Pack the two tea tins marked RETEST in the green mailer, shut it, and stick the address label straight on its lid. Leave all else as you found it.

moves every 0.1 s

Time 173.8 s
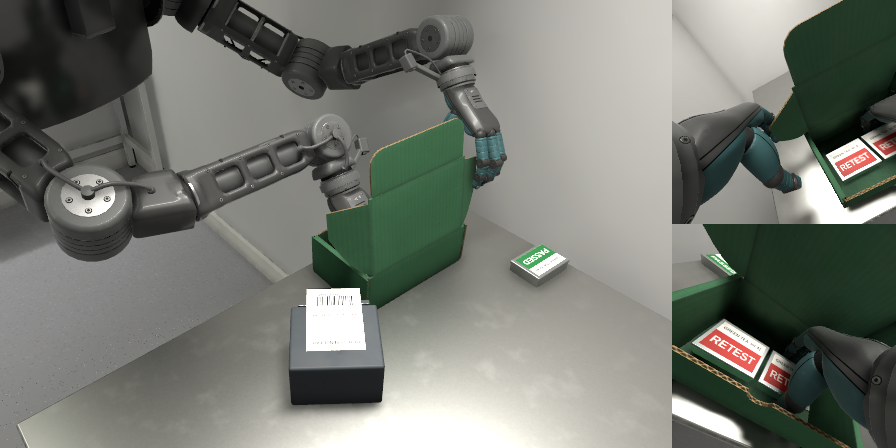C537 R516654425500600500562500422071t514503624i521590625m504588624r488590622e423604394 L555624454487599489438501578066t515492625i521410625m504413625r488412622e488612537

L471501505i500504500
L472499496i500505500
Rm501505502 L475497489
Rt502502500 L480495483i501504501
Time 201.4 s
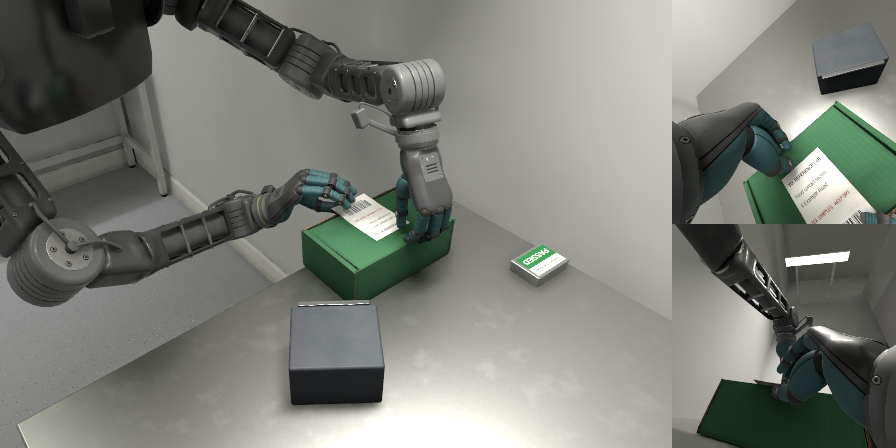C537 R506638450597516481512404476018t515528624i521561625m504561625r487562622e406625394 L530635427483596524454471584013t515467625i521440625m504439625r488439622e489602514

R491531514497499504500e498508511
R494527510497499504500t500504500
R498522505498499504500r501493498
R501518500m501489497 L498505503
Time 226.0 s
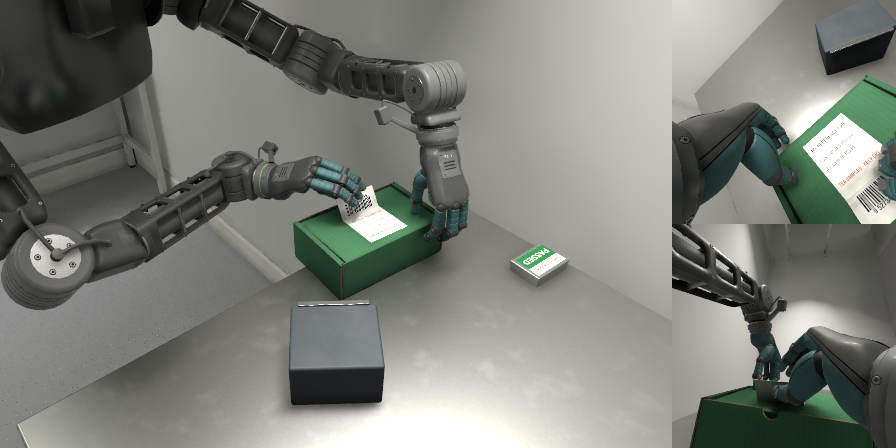C537 R509630445590541487528421446022t515528624i521565625m504565625r488566621e404624392 L539638436485595526460470587040t515482624i521427626m504426625r488426622e491602519

Lt500489499
hold
Lt501488499
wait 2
R500502499505500503500 Lt501488498
R501504498510500507500 Lt501487498
R502505497512500508500
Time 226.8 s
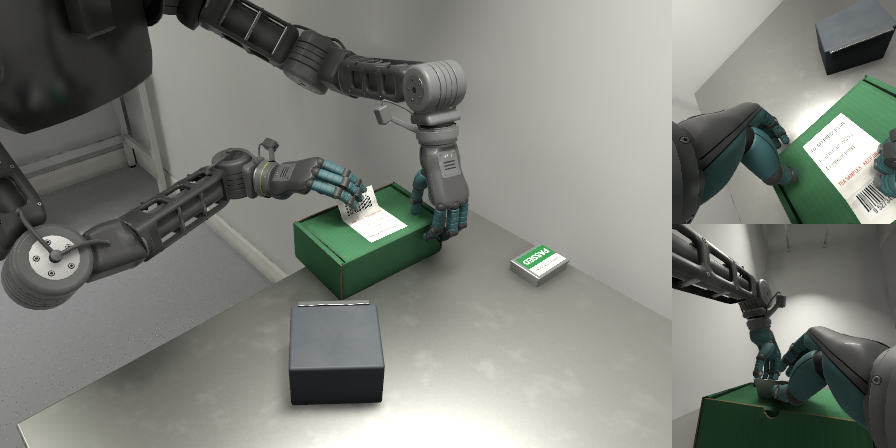C537 R509631445588546490531426441022t515528624i521565625m504565625r488566621e403625392 L539638436485595526460470587040t515481625i521427626m504426625r488426622e491602519

R501504497511500508500t500505500i500496500m500495500r500495500
R500503498 Lt501487498
R499502500502500502500i500495500m500495500r500495500 Lt500486498
Rt500504500i500495500m500495500r500495500
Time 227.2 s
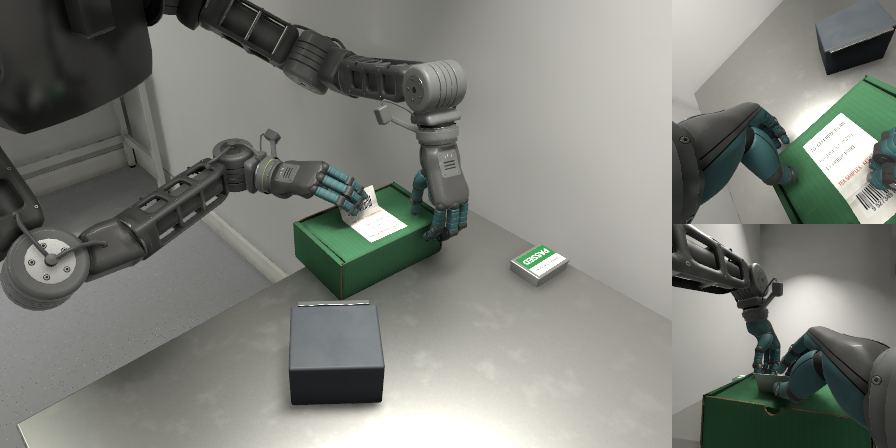C537 R509633444585553495536435434013t515532624i521561625m504560625r488561622e402626392 L539638436485595526460470587039t515481625i521427626m504426625r488426622e491602519

R498501502t500504500i500495500m500495500r500495500
R498501502t500504500i500495500m500495500r500495500 L499509501
R498502502t500505500i500495500m500495500r500495500 Lt501485497
Rt500505500i500495500m500495500r500495500
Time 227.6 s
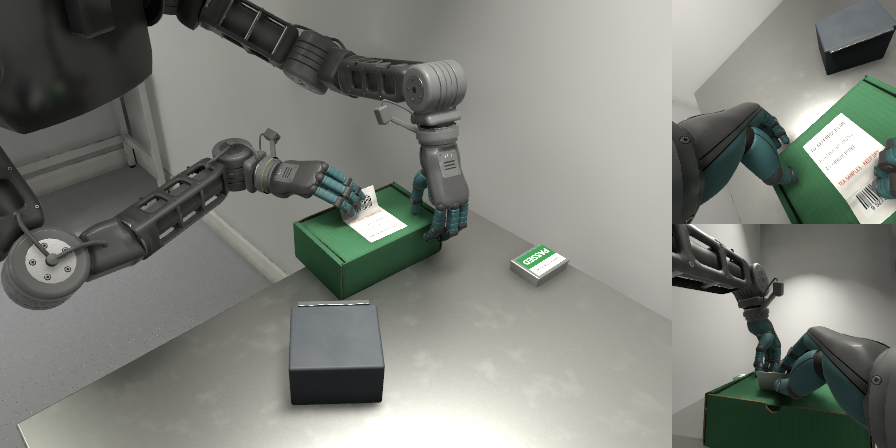C537 R509633445585553495537435434002t515537624i521555626m504554625r488554622e402626393 L539638436485595526460470586040t515481625i521427626m504426625r488426622e491602519

R498501501t500505500i500496500
R499501501t500501499i500498499m500500499r500495500e502498499 Lt500484497
Rt501508496i500494497m500498498
Rt502516493i499491496m500496497r500497499
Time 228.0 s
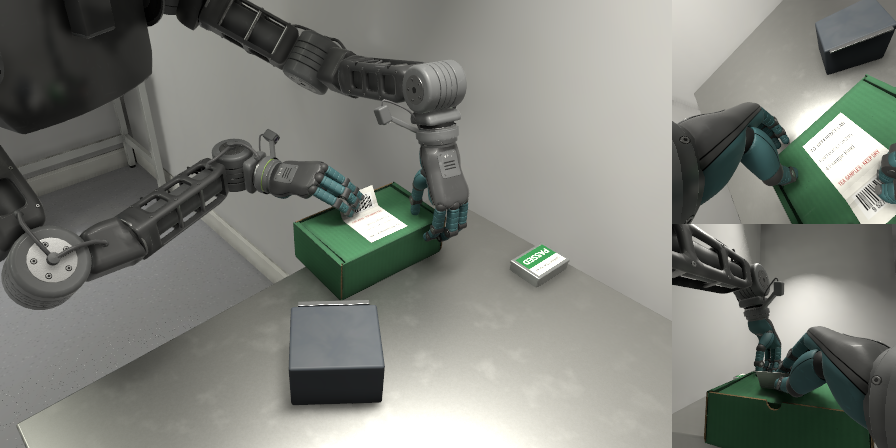C537 R509633445585553495537435434000t515539624i521552625m504552625r487550623e403626392 L539638436485595526460470586040t515481624i521427626m504426625r488426622e491602519

R499500500t502521492i499490496m501495498r501496498
Rt502519493r501496498 Lt500483497
Ri500489495
Rm500494497
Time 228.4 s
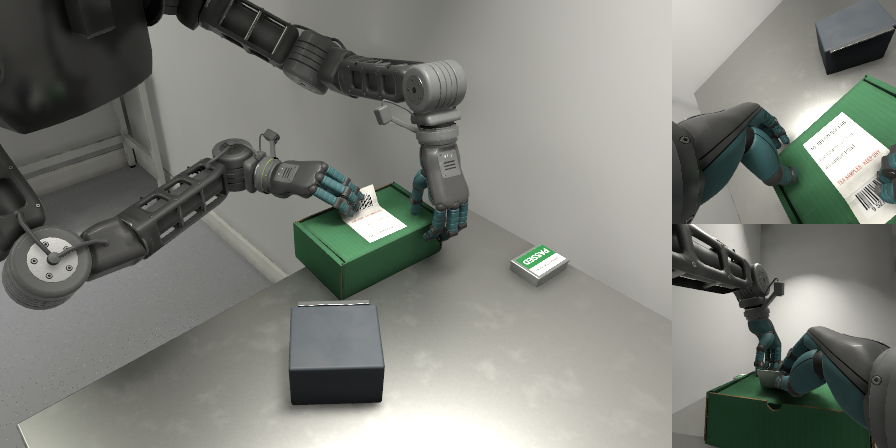C537 R509633445585553495537435434000t516541624i521552625m505552625r488549622e403626392 L539638436485595526460470586039t515481624i521427626m504426625r488426622e491602519

Ri499489495 Lt501482497
R499499500t501517493
R499494499
R500488498500499501500 Lt500481497
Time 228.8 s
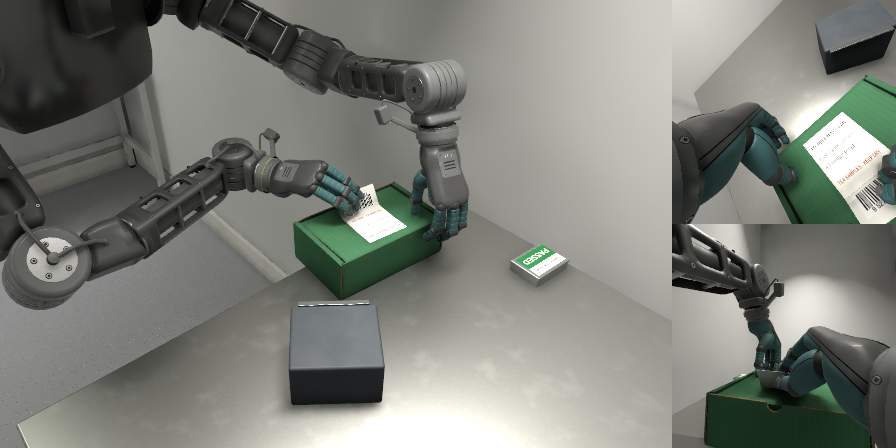C537 R509633445585553495537435434000t516541624i521552625m504551625r488548622e403625392 L539638436485595526460470586039t515481624i521427626m504426625r488426622e491602519

R501485497500498501500
R501487496
R501493496500499500500
R502500495499499500500 L499508501
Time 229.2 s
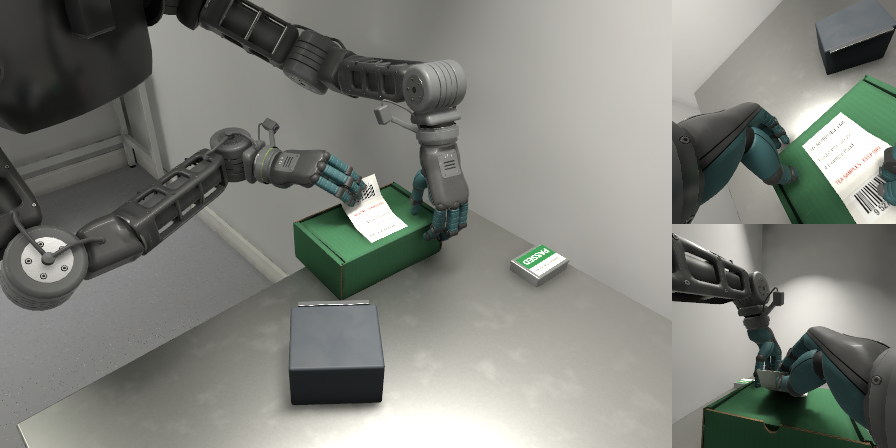C537 R510628444584553497538435434000t516541624i521552625m504551625r488546621e403624390 L539638436485595526460470586039t515481625i521427626m504426625r488426622e491602519

R501507496 L498502499t500481496
R499511498e499500498 L497496496
R498514501 L492494493
R499512501 L486494490t501498499
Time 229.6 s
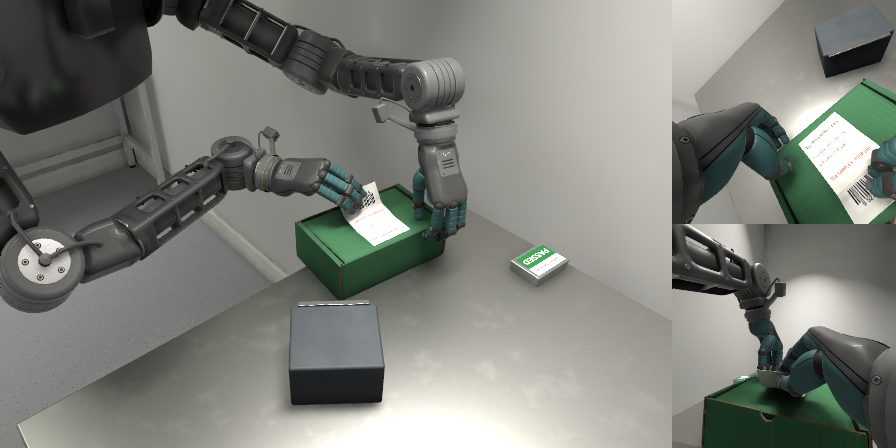C537 R510631443585553497539434435000t516541624i521552625m504551625r488546620e402624389 L537637435485595526460470587022t515463621i521427626m504426625r488426622e491602518

R500508502 L482497487t500512503
R500504501 L480500486t500516503
L478501485
L480501486
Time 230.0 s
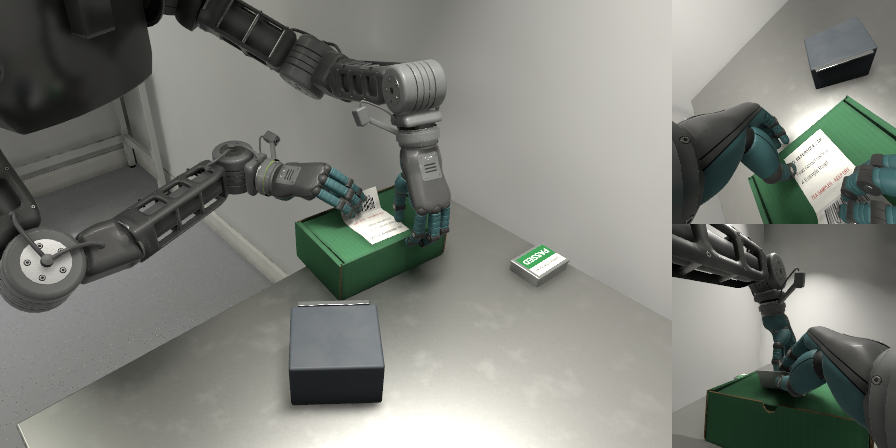C537 R510633443585553497539434435000t516541624i521552625m504551625r488547621e402625390 L530636430485596525460471587034t515475624i521427626m504426625r488426622e489603516

L487501491t500503500
hold
hold
hold
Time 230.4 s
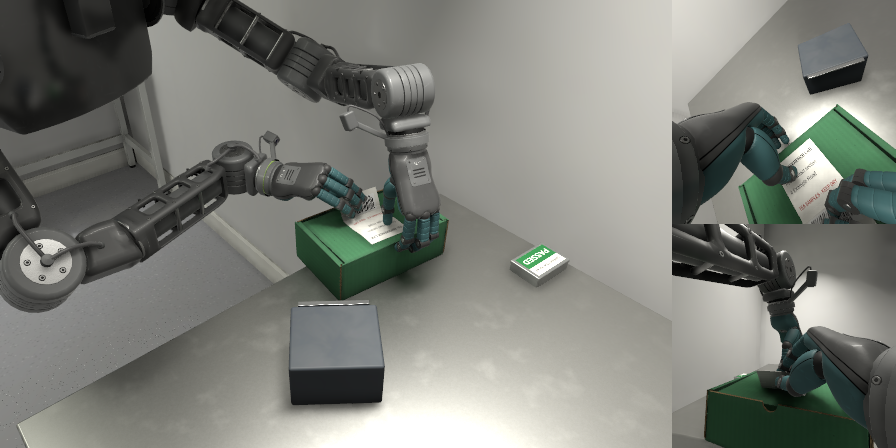C537 R510633444585553497539434435000t516541624i521552625m504551625r488547621e402625390 L526636427485596525460471587038t515480624i521427626m504426625r488426622e489604515

L498504497500502500500
Rt500516494r500498499 L496507494500503500500
L496509494500503500500
L499510496
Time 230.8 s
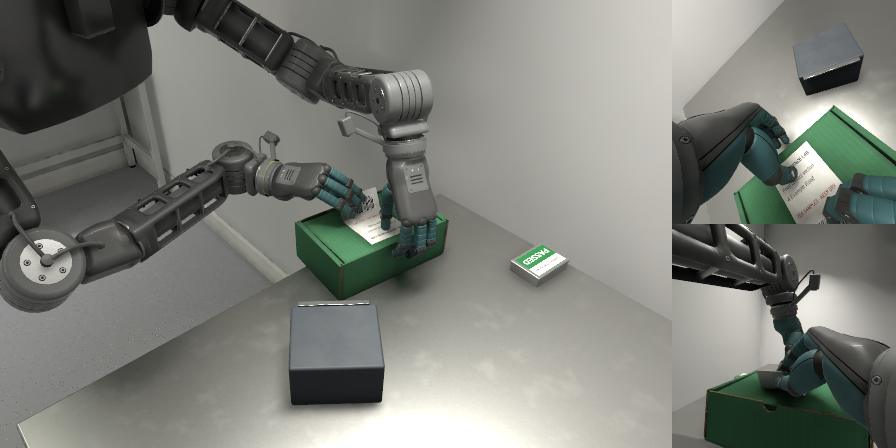C537 R510633443584553497539434435000t516541624i521552625m504551624r488546621e402625390 L525638425486596526463471588040t515481624i521427626m504426625r488426622e488604514

L500512498
Rt500512495i499492497m500496498 L500515500t500495500
R500500499t500504498i500497499m500499499r500499500 L499515502
R500499498t500499500i500501500m500501500r500501500 Lt500489500
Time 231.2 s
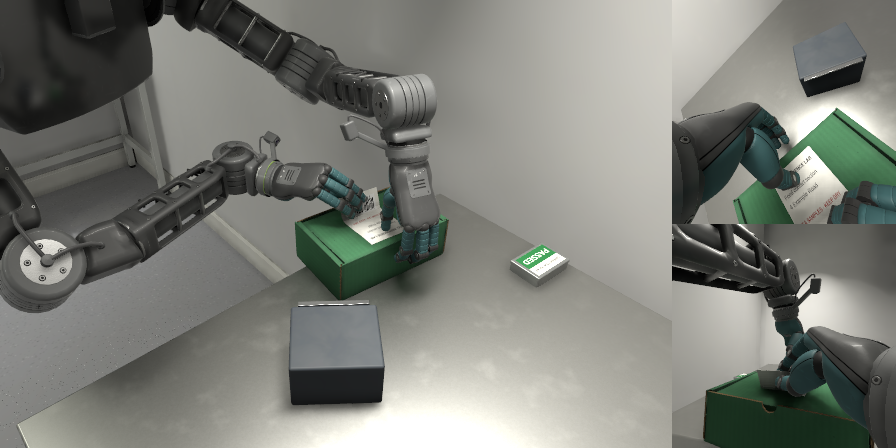C537 R510633443584553497539434435000t516541624i521553625m504551624r488546620e402625390 L526639423486595526463470588046t515488624i521427626m504426625r488426622e488603512

R500498498t500497500i500503500m500504500r500504500 Lt500487500
R500497498t499499500i500500499m500502500r500502500 L498514505499500500500t501485500
R500496499t499498500i500502500m500503500r500503500 Lt501484500
R499495499t500494500i500506500m500507500r500509501 Lt501482499
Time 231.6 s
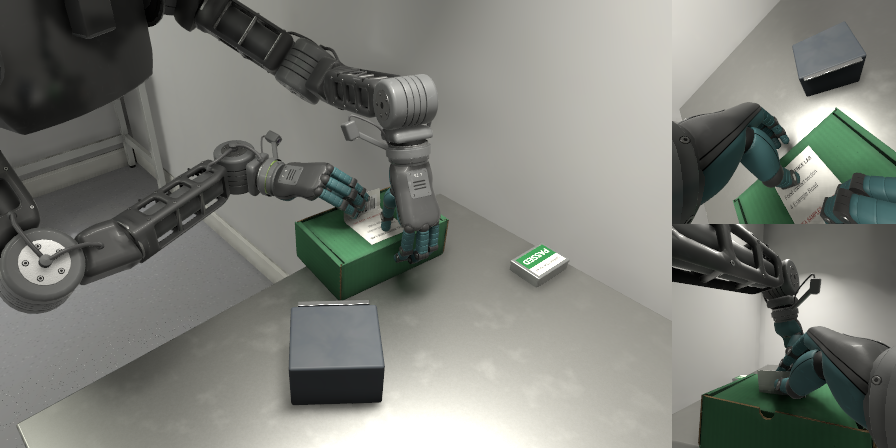C537 R511632442584553497539434435002t515537624i521555625m504554624r488548620e402624389 L526639423486595527464469588046t515487625i521427626m504426625r488426622e488603511

R498492501t500490500i500510500m500510501r500514501 Lt501481499
R497490503t500491500i500507500r500512501 Lt501480498
R495489505t501495499r500508501 L498515504t501479497
R493489508m500502500 Lt501478497
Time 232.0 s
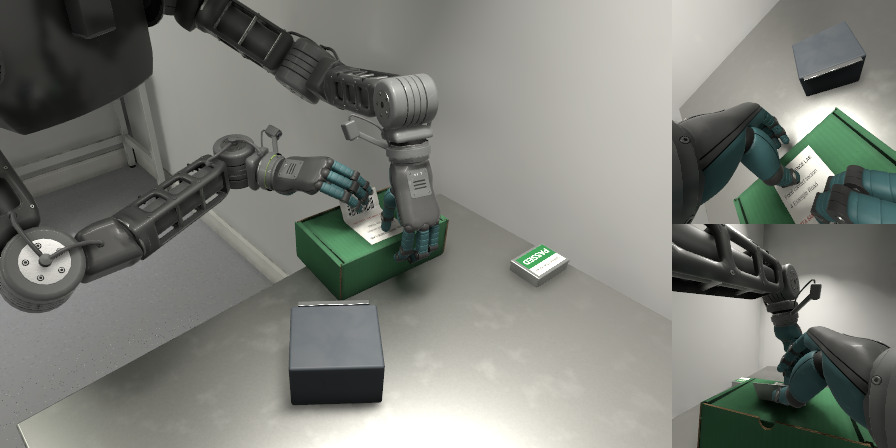C537 R511629442584554496539434435026t512522625i521564625m504563625r488562621e403624389 L526638423485595528464469588045t515486625i521427626m504426625r488426622e488603511

R491489510t504506499r500502500e504497500 Lt500477496
R490488512501499500500t507509499e504497501 Lt500475496
R491487513t509511499 Lt499472495
R491487513t511513498 Lt499469494
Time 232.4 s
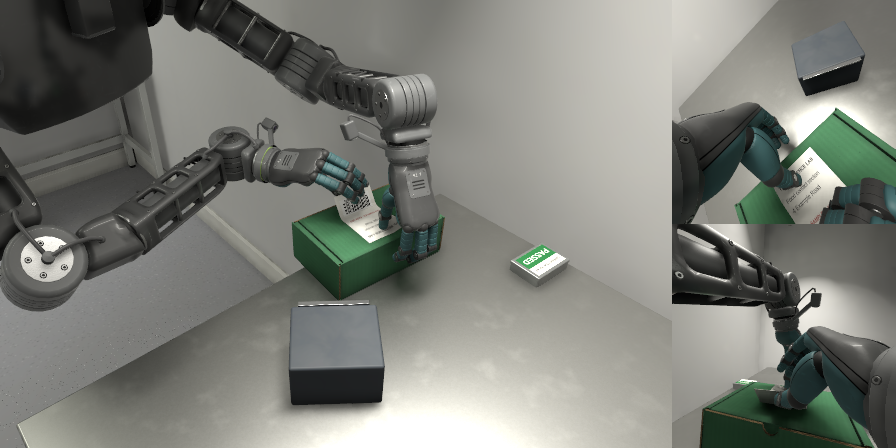C537 R509627444584554496539434436030t508519625i521564625m504564625r488565622e404623390 L525638423485595528463469588048t516490625i521427626m504426625r488426622e488603511

R492490511t513514498 Lt499466494
Rt514514497 Lt499464493
Rt515514497 Lt499463492
Rt516513497 Lt499461491
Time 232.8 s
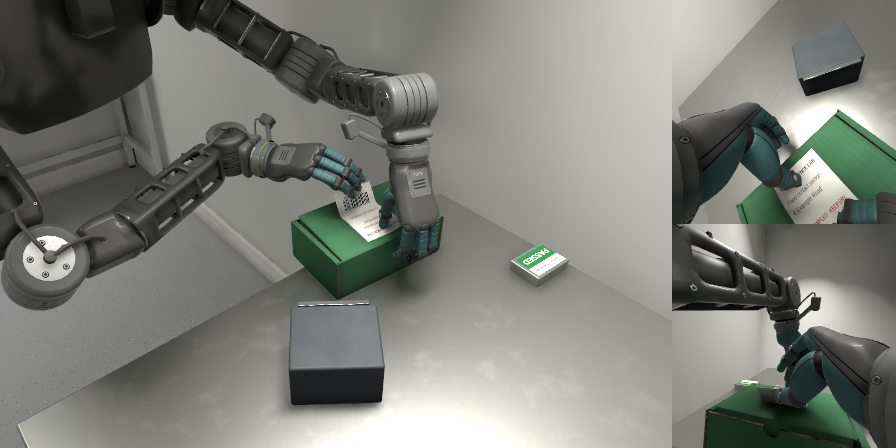C537 R508625445584554496539434436024t509525624i521564625m504564625r488565622e404623390 L525638423485595528464468587048t516490625i521427626m504426625r488426622e488603511

R497495506502499500500t516512497 Lt499460490
R498498504506499503500t516512497 Lt499460490
R499504499509500506500t502502500 Lt500467490
R499509495510500508500t492494502
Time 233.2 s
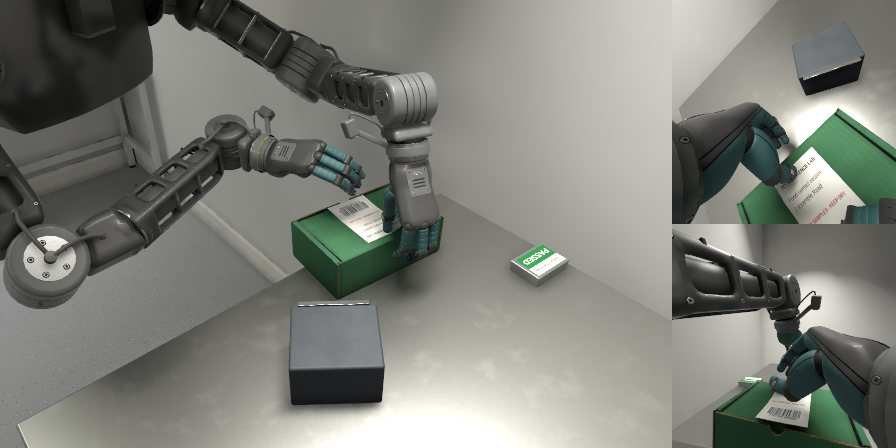C537 R508625447582557501542440432012t524537622i521564625m504564625r488565622e403624391 L525638424485595528463468588036t515478623i521427626m504426625r488426622e488603511

R500509494510500508500t491493502 L499515502t500472492
R500509495511500508500 L499508502t501475493
R500509495510500507500t498498501e498500498 L499500503t501478494
R500506497506500504500 L499492502t501483495
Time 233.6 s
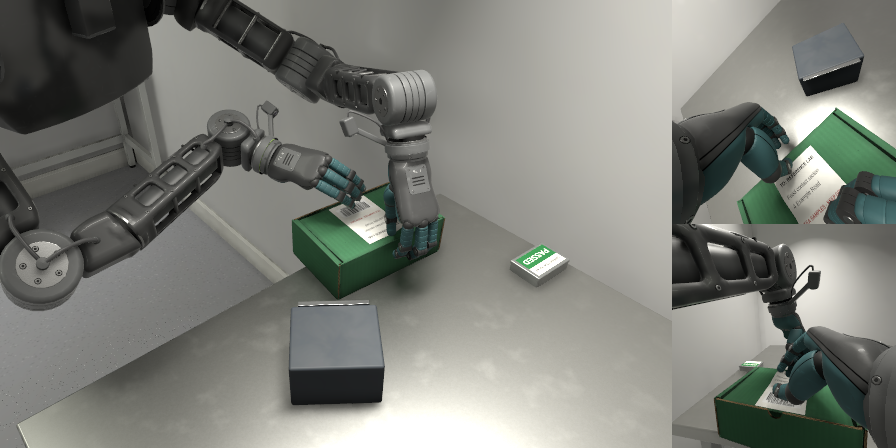C537 R508629445576564509547455424019t516530624i521564625m504564625r488565622e402625390 L525637424486595528463469588025t513467621i521427626m504426625r488426622e488603512

R500501498 L500486501t502492498i500501499m500502500r500501500
L501482504498503500500t501516506i500501500
R501500500 L502487510498505501500t500519507i500503500m500504500r500504500
R502501497 L501494515498508502500t500517505
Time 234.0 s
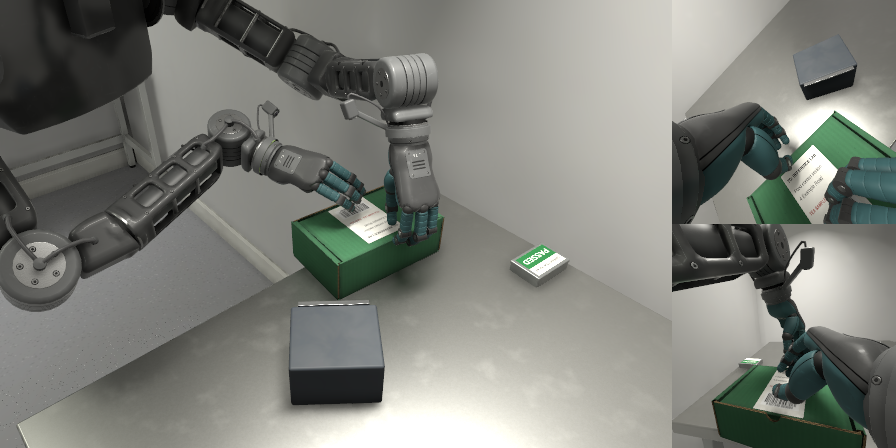C537 R508629444575565511548458423020t515529624i521564625m504564625r488565622e402625390 L525631426486596526467471590024t515467623i521429625m504429625r488428622e489602514

R504500494 L501498519498511502500t500505502i500505500m500504500r500505500
R506500492 L501499520497513502500t501497500i500501500m500499500e505503520
R506500491 L501500521497513503500t501490498i499503499m500501500r500504500
R506500492 L501501522498512503500t500498500i500504500m500505500r500504500
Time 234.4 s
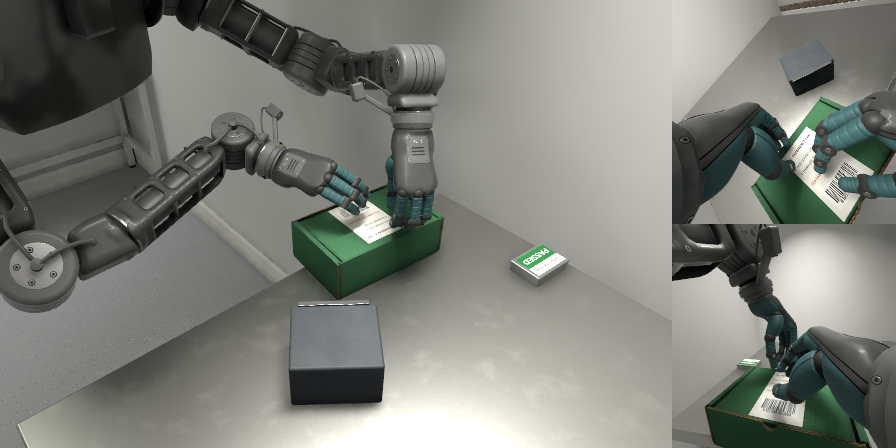C537 R510630441575565511548458423020t515529624i521564625m504564625r488565622e402624389 L526631434487596524484474595022t515469624i521432625m504431625r488433622e491603522

R505500492 L501501522498512503500t500498500m500505500r500506500
L501500521497512503500i500504500m500505500r500504500
L502500520497512503500t500501500i500501500m500501500
L501500513t500496499i500503499m500501500
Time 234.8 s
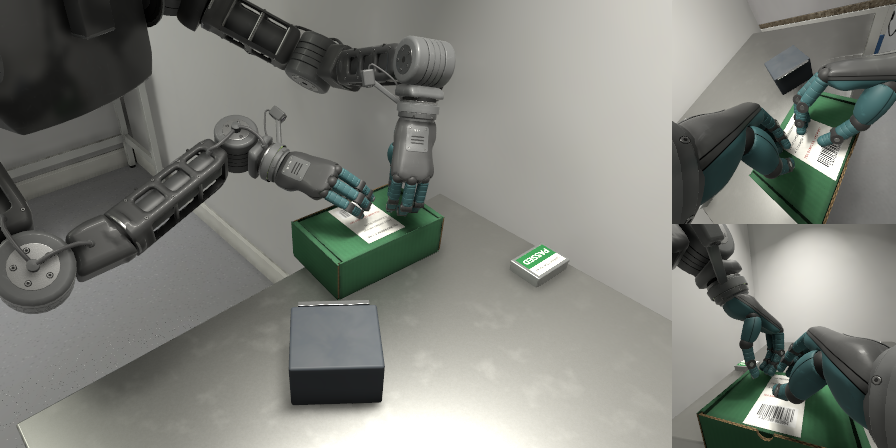C537 R511630439575566511548458423020t515529624i521564625m504564625r488565622e401624388 L526631443487597522502478597016t515467624i521437625m504437625r488438622e491605528

Lt500500501i500502500m500502500
Lt500496499i500502499
Lt501490497i500506499m500504499
Lt500498500i500501500m500501500
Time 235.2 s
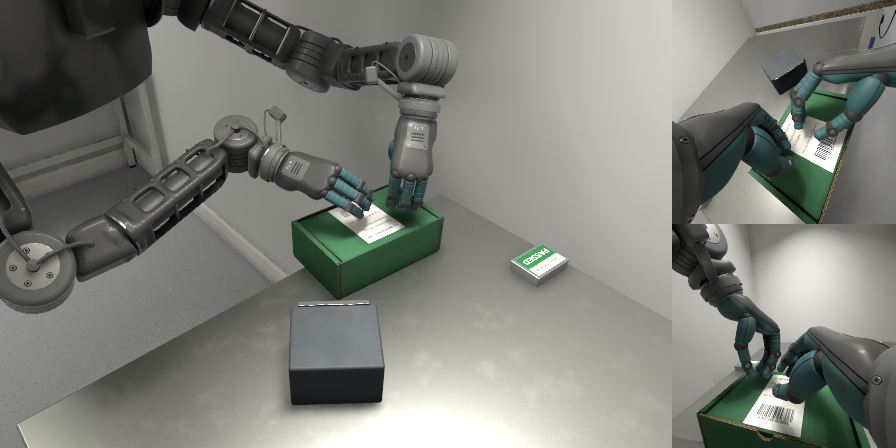C537 R511629439575565511548458423020t515529624i521564625m504564625r488565622e401624388 L526631444487597522504478597008t516462623i521441624m504439625r488438622e491605529

Lt500496499i500502499m500501499
R501500500 L500500500500501500500t499507502i500497501m500499501
hold
R501500500
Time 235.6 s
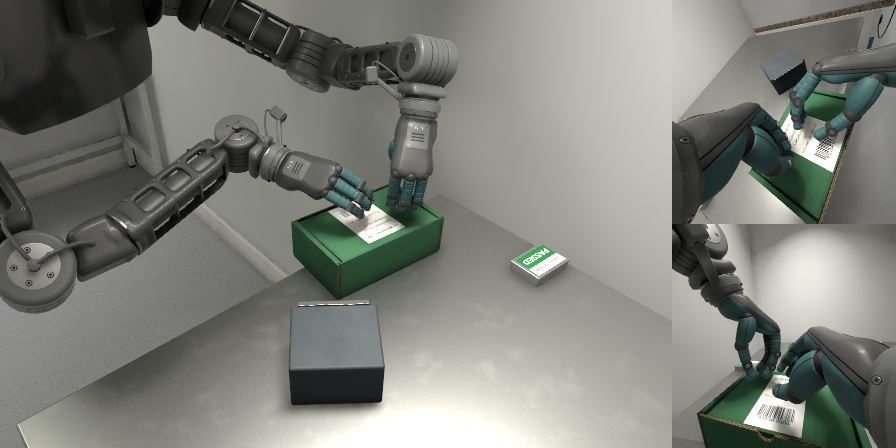C537 R512629440575565511548458423020t515529624i521564625m504565625r488565622e402624388 L526631444487597522504478597011t515465624i521440625m504439625r488438622e492605529

hold
hold
R494501510494500497500t500502500r500499500
R488502520487500493500t500501500e503503508
R484503526484501491500t500505499i500497500m500499500r500499500e504503510
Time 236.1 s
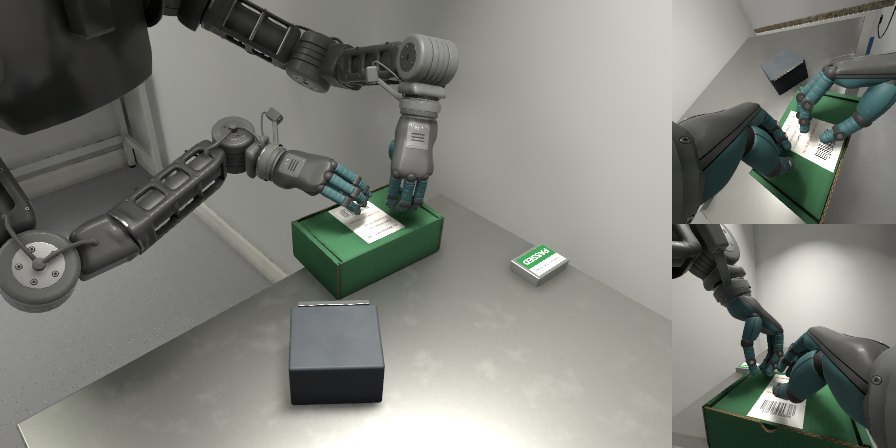C537 R509630443578563505546449427019t516530624i521564625m504565625r488564622e402625390 L526631444487597522504478597013t515467624i521439625m504439626r488438622e492605529

R484503525484501490500t499501500i500498500m500498500r500498500e505504512 L500501500500499500500
R485503525484501491500t500504499m500499500e505505512 L500501496501496499500
R485504525484500491500t500499500m500498500e505504513 L500501492502492498500
R487506523484500491500t500503500i500498500m500499500e505503513 L500500490502490498500
